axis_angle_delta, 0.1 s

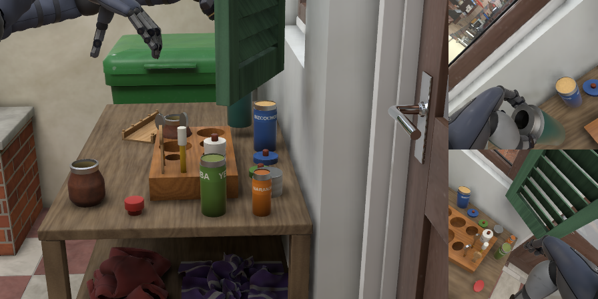R 496 -119 1081, 0 0 -100, 100 0 0, 96, tips 15 -12 123, 21 106 124, 4 106 125, -13 107 122, -28 104 102. L 739 383 949, -1 0 -100, -100 0 1, 48, tips 15 -16 124, 24 -78 125, 7 -78 125, -10 -41 57, -22 -41 52. Base. Camera 660 -1322 1321, 2 94 -35, 100 -3 -1

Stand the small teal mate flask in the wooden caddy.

right position: -0.1 -0.1 0.1; rotation: 0.09 -1.00 0.03 0.2; thumb: 0.0 0.0 0.0
left position: -1.7 -2.9 3.6; gripper: 3.3; thumb: 0.2 -3.1 -0.8; index: -0.1 1.6 -0.3; middle: 0.0 1.7 -0.4; ring: 0.0 0.0 -0.1; little: 0.0 -0.1 -0.2
base: 0.0 0.0 0.0
